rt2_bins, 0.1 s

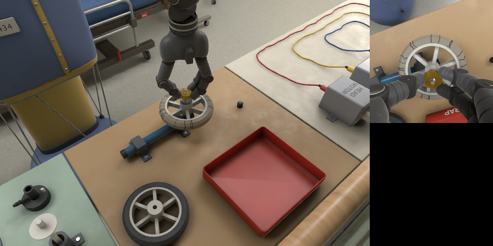R 607 222 888, -1 0 -100, 42 91 0, 19, tips 0 -22 176, 15 20 178, -15 19 177. Camera 1031 -122 1384, -52 41 -75, 64 76 -2

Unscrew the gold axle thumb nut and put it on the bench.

0 129 128 128 128 128 167 249 128 129 127 128 128 128 128 128 128
